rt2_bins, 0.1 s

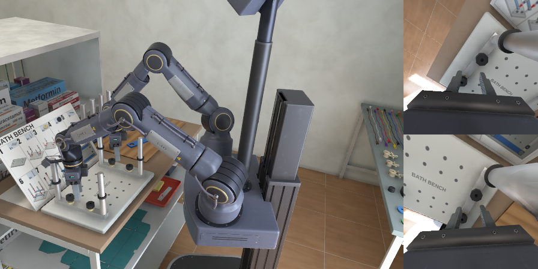R 481 -253 822, -6 5 -100, 21 -98 -6, 42. L 569 16 818, -6 6 -100, 20 -98 -7, 42. Base. Camera 188 979 1618, -5 -88 -47, -100 1 8

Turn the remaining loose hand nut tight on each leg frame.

0 133 127 129 128 121 141 157 133 126 128 128 121 140 158 128 128 128
